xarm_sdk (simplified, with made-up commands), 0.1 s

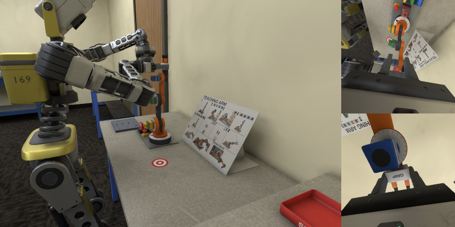R 513 144 1178, 100 0 0, 0 100 3, 55. L 465 269 1169, 2 -51 -86, 100 1 1, 32. Base. Camera 113 -858 1242, 38 88 -29, 92 -40 -1
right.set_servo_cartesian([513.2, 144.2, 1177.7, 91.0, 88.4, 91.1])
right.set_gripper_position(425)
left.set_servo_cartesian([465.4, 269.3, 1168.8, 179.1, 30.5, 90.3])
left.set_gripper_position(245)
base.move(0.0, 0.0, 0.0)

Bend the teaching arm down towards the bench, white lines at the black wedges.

right.set_servo_cartesian([513.8, 116.4, 1175.7, 91.6, 82.6, 91.8])
right.set_gripper_position(307)
left.set_servo_cartesian([465.4, 268.0, 1169.6, 179.0, 30.4, 90.2])
base.move(0.0, -0.1, 0.0)
